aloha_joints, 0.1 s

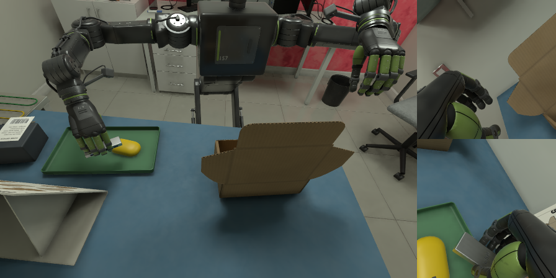R joints 64 89 -60 97 105 -58 -24, 446 -451 892, 2 1 -100, 88 48 2, 30, tips 15 21 125, 21 66 125, 4 66 125, -12 65 122, -27 62 109. L joints 95 64 -60 122 67 -73 45, 492 214 1101, 41 -10 -91, -88 23 -42, 33, tips 15 -23 124, 21 -71 126, 4 -71 126, -13 -72 122, -27 -74 109. Torso joints 311. Base. Camera 883 -204 1367, -68 10 -73, 10 99 4
[1.650, 1.110, -1.039, 2.124, 1.172, -1.278, 0.781, 0.34, 0.015, -0.023, 0.124, 0.021, -0.071, 0.126, 0.004, -0.071, 0.126, -0.013, -0.072, 0.122, -0.027, -0.074, 0.109, 1.113, 1.552, -1.052, 1.694, 1.828, -1.014, -0.427, 0.31, 0.015, 0.021, 0.125, 0.021, 0.066, 0.125, 0.004, 0.066, 0.125, -0.012, 0.065, 0.122, -0.027, 0.062, 0.109, 0.311, 0.000, 0.000, 0.000]

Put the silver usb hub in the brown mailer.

[1.649, 1.111, -1.039, 2.125, 1.171, -1.276, 0.782, 0.34, 0.015, -0.023, 0.125, 0.021, -0.071, 0.126, 0.004, -0.071, 0.126, -0.013, -0.072, 0.122, -0.027, -0.073, 0.109, 1.164, 1.459, -1.042, 1.770, 1.787, -1.073, -0.379, 0.16, 0.015, 0.034, 0.122, 0.021, 0.060, 0.124, 0.004, 0.062, 0.124, -0.012, 0.063, 0.122, -0.027, 0.063, 0.109, 0.312, 0.000, 0.000, 0.000]
